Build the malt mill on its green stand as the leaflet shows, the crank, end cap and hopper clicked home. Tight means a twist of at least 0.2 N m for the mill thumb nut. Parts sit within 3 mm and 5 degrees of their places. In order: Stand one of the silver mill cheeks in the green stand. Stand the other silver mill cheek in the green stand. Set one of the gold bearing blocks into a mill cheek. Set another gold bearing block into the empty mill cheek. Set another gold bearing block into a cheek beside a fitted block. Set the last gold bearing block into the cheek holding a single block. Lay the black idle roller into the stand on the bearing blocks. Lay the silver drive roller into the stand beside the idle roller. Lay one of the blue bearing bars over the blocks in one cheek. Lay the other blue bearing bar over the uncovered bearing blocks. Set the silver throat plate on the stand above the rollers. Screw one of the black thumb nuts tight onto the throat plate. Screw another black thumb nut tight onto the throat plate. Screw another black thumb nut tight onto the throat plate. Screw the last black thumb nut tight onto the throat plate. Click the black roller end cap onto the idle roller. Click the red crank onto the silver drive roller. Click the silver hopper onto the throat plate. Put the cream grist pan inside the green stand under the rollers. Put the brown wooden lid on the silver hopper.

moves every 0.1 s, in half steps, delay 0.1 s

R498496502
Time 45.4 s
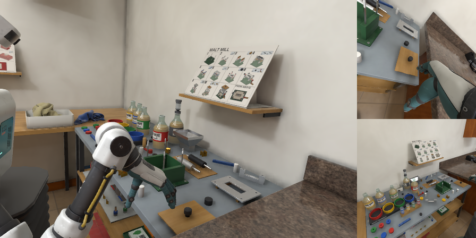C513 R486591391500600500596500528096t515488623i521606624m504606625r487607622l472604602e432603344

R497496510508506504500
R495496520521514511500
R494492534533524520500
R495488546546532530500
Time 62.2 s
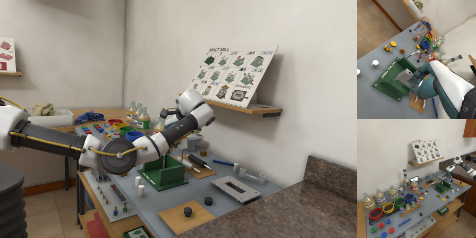C513 R500572463513598513442497581009t516534624i525559626m506556624r490543556l478541551e461560393

R502508498508498508500t500521492i496485494m500493498
R502508496513498511500
R502510496515498513500
R502510496515500513500
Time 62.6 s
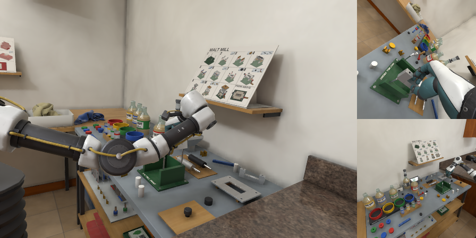C513 R500572463508598520442488580008t516534624i524559626m506557625r490543556l478541551e461560391

R502510498515500513500
R502512498513498509500t500516495i497486495m500493497
R500514500t500508498i498490496
R500516500t499501500i499493498m500494497r500500502l500500501
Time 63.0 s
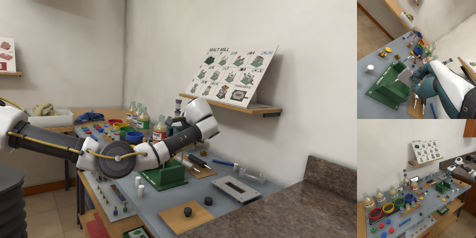C513 R500572462501596529442477578005t515538622i523557625m506559627r490543556l478541551e461561389

R498520502t499499500i499494498m500495497r500499503l501499503
R498496500500500500500
R500496500498500500500t501503500i500496499m500496498r500499503l501499503
Rt502505499i500497499
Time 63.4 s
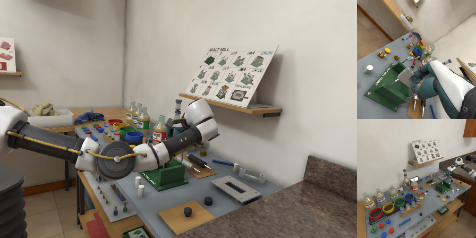C513 R500572462500595530442475578007t514535623i523557625m506558626r490542559l479541553e461561389

Rt502508498r500500502
R494500500t501509497i500497499m499495498
Rt501509497i499496499
R496498500i499494499m499493497r500500499
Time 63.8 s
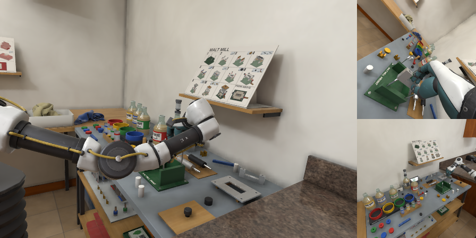C513 R501571462500596530442476578007t515535623i523556625m507558626r490541561l479540555e461561389

R496494500
R496488500
hold
Rt501506499l500500499
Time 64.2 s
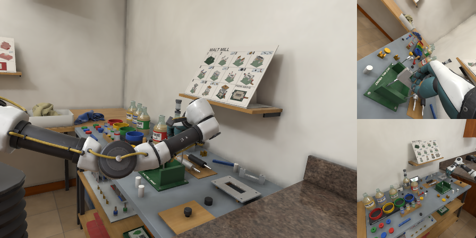C513 R501571463500596529442476578001t515538623i523556626m506553624r490541560l479540555e461561390

R496496498
Rt500504499i500497499m500499500
Rt499498502i501498501m501499502r500499506l500499505
hold
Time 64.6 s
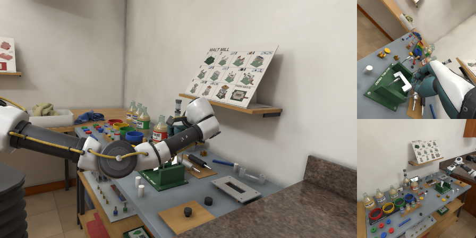C513 R501571463500596529442476578000t516542622i523552625m506552623r490541560l479540554e461561390

Rt500499502
Rt500502501
Rt500501499i499498499m500499499
Rt501510496i498494497m499494497r500500498l500500499
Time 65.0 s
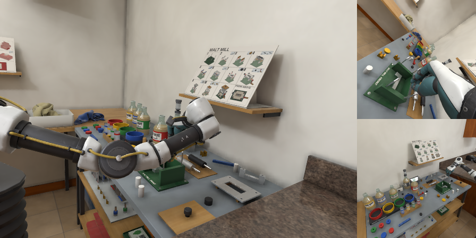C513 R501571463500596529442476578000t515541625i524551626m507551625r490540566l478539559e461561390

Rr500500497l501500497
Rt500503499i500498499m500498499
Rm500499500r500500497l501501497
Rr500500497
Ri499498500l500501498
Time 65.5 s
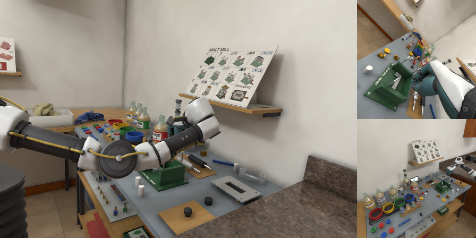C513 R501571463500596529442476578000t515541624i524550625m506550625r490540562l479540556e461561390

R494496502498502500500i499499500r500501499
R489494519490512501500t500498500i500503500m500504500r500500501l500500501
R484494533482522501500t500490501i502514502m500513501r499500503l500499503
R482492537480524501500t500485501i501516501m500516500r500499505l501498503
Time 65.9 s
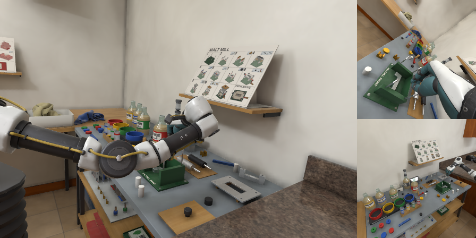C513 R500570465501597525446479582000t515540624i524552625m506551625r490541561l479540555e461561391

R486492531484522501500i500514500m500514500r500500504l500499503
R491492519492514500500r500500502
Ri499503499r500500501
Rl500500501
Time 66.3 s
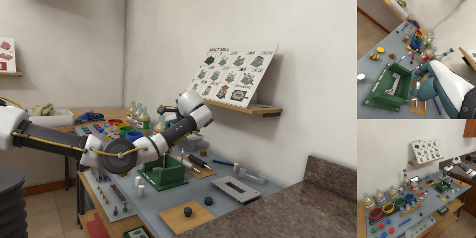C513 R498570470503599516457487589026t515526625i524567626m506567625r490540566l479539559e460561396

hold
hold
B501502498
B503508492
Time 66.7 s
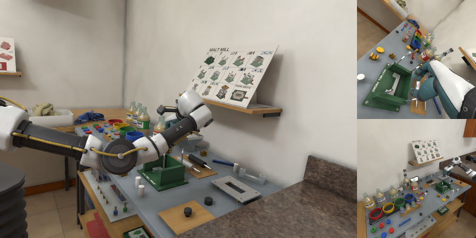C513 R498570470503599516457486589027t515526625i524568625m506568625r490540566l479539559e460561396

B507516484
B511524476
B514531469
B517539461
